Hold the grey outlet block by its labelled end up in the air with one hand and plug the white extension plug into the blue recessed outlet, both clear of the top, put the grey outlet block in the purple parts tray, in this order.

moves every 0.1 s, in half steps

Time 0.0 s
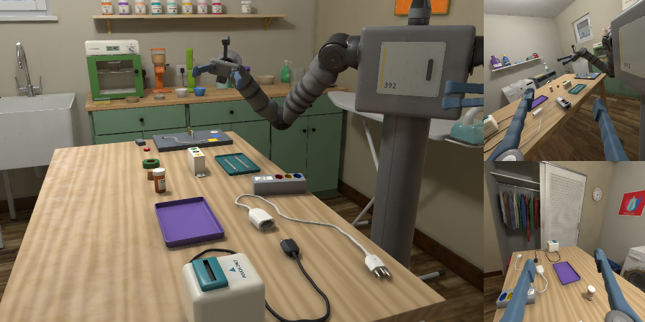C520 R482539547489507401403476509124e542593641 L625544488409507542541543581124e729599498

R500500500500500500460 L500500500500500500460
R496504495502502499500 L496502498504500499460
R489510489504506495500 L490506497509498498460
R476524476507512490500 L480512493516494495500
R462538461511520481500 L469520489525490493460
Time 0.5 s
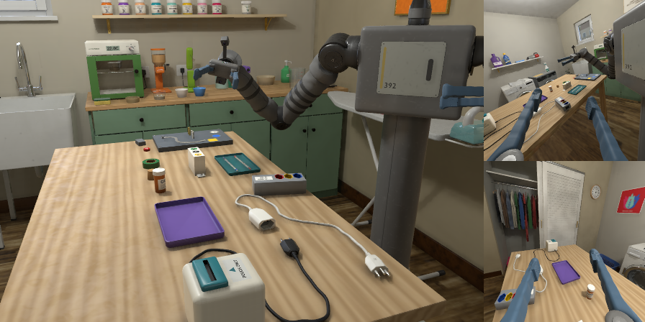C520 R480541545486509401403478511092e541592641 L623545487409506541540539583084e729600499

R454550450514526476500 L461526485534488492500
R449556443516530472500 L454530483540488489500
R452560444518532471500 L450530481543486490500
R456564443520532470500 L450532481543486487500
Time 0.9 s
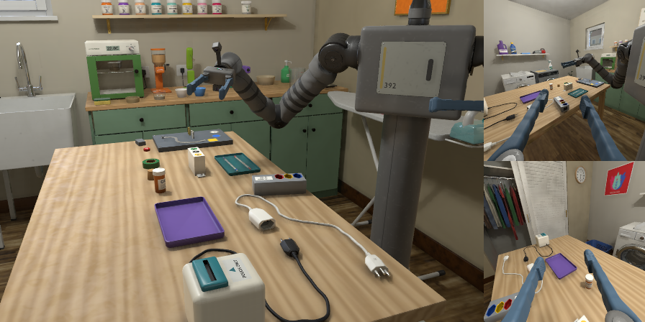C520 R472549536474520406404491525084e537590640 L616550485407503536536518591068e725603502

R463566445520532470500 L450532481544484489500
R473566448520534470500e463486478 L450532481543484487500e464524525
R482566451518534471500 L450532481544484489500
R491566452520534470500 L448532482543486487500
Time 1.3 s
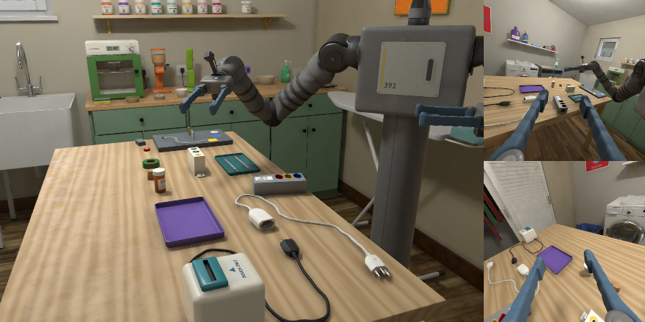C520 R467561527462536415409504542084e531588637 L607555482404501529529492595068e719607506

R500568454520532470500 L450534481544486489500
R508566458520532470500 L450532481543484487500
R519566463520532470500 L450534481543484487500
R528562464520532470500e444458473 L450532481543484487500
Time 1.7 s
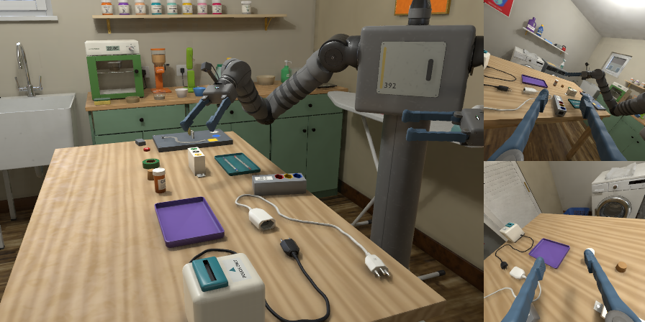C520 R468572520455552427420514559084e523584632 L599561478402502521519466592068e713610509

R539560465520532470500e421410493 L448534482544484489500
R551558468520532470500e401354503 L449532483544484489500
R559554475518530471500e398330498 L452532484541486488500
R559550482516528475500e415350478 L458528485537488489500
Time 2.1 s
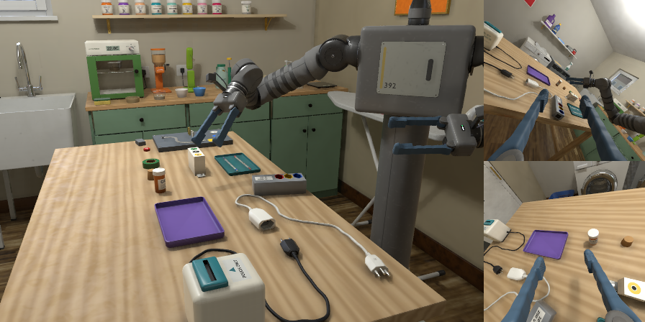C520 R476582514453567442435519574084e509565631 L590566476401504513509442581068e705613512

R560544486514524476500e435386459 L462526484533488490500
R560538489513522477500e451418449 L465524487531490491500
R560534492513520477500e462438444 L467522487530490492500
R561532494513520477500e469454440 L469522489527490492500
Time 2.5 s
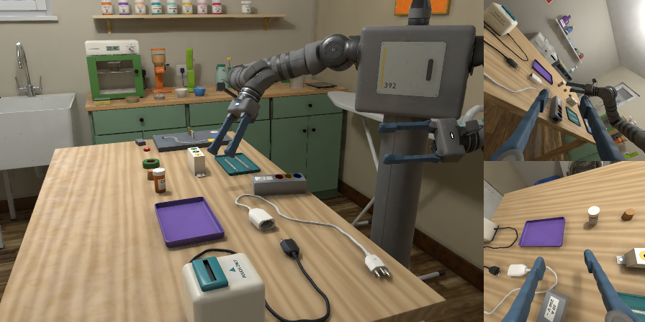C520 R486588512455577454449520583084e499549623 L584570473401507508501428569068e698614514

R569532495513520477500e472466434 L467522490530490492500
R582530495514522476500e477476424 L463526488531490491500
R595530495514524476500e480486415 L461526485534488492500
R610528499518526474500e484496404 L457530483537488489500
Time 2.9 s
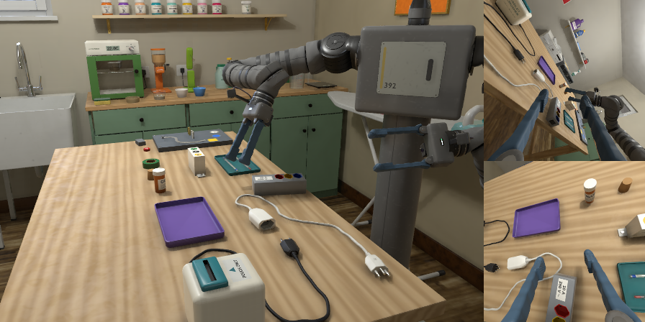C520 R498593511460585466463519591084e495544611 L578574471401510504494417555068e692615517

R622528502518528474500e489506395 L454532483541486488500
R631526503519528473500e494506391 L449534483543486487500
R630522506518526474500e497496394 L451534482543486487500
R616516506514522476500e499486407 L452532484541486488500
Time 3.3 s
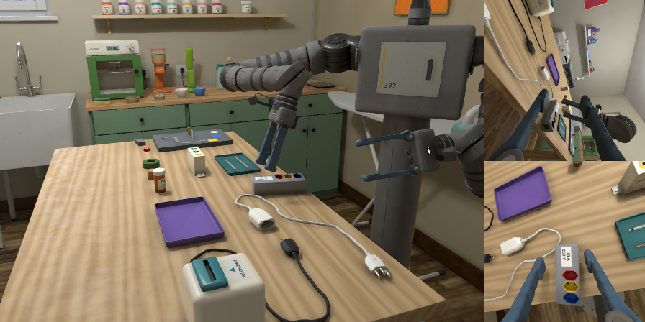C520 R519598511469593480481515597084e493545594 L570580468401516500485407533068e682615519

R593510506513518480500e499480427 L456530486537486489500
R562506505507512487500e501482452 L464524490530488492500
R535504503e499486473 L477516493521492494500
R516502501502502496500e500492490 L488510494512496496500
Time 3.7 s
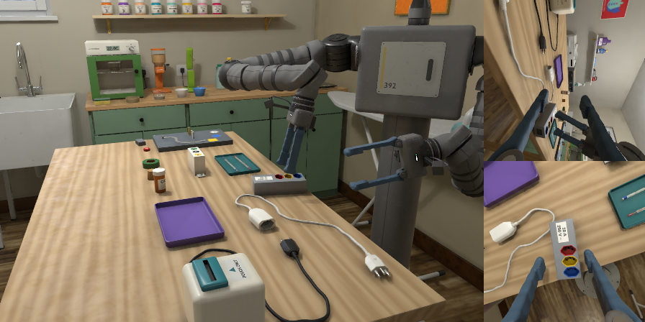C520 R532599512476596487490511599084e493542584 L564584466402521497478403514068e675615520

hold
hold
hold
R497508500
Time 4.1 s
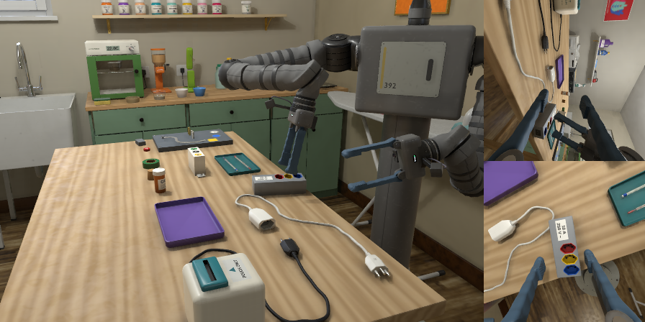C520 R533599512477596487490511599084e493541583 L563585466403523497477403511068e674615520

R492518499
R489532499
R490542497500502500500
R493550498
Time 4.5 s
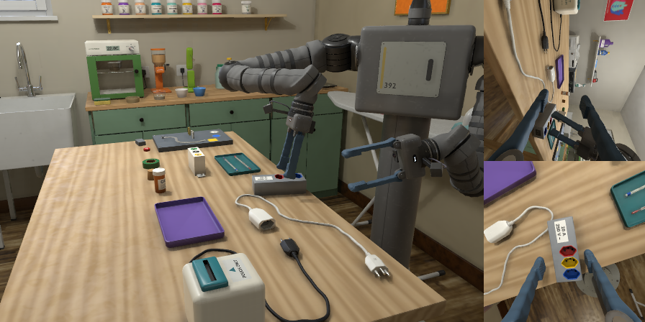C520 R531604512477597488491510599084e494543584 L563585466403523497477403511068e674615520

R495550496
R496542498
R497530500
hold
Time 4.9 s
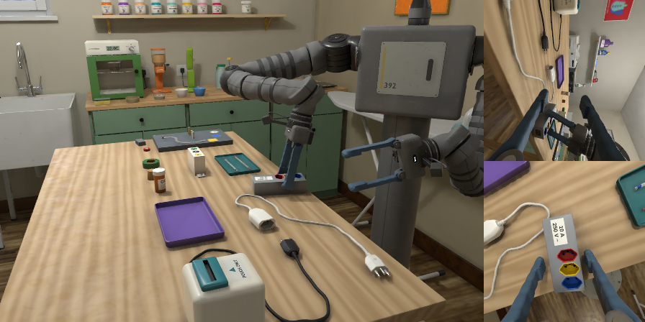C520 R530611511477596488491510599084e494547585 L563585466403523497477403511068e674615520

R500508500
hold
R500502500500500500460
R500500500500500500460
